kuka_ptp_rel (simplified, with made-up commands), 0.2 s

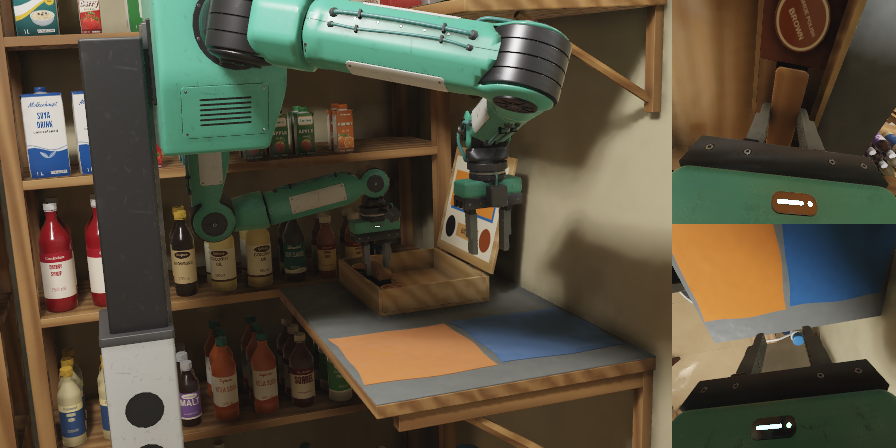R joints 76 40 -103 111 -109 73 -15, 497 -156 218, 1 0 -100, 100 0 1, 50. L joints -3 14 -3 105 15 -99 -83, 442 312 69, 2 -1 -100, -100 -1 -2, 35. Torso joints 917. Base. Camera -136 -1426 560, 26 94 -20, 96 -28 -5

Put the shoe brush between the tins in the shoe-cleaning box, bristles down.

L: PTP_REL {A1 -0.09, A2 -0.03, A3 -0.14, A4 -0.56, A5 -0.08, A6 0.67, A7 -0.02}
L: GRIP(29.2)
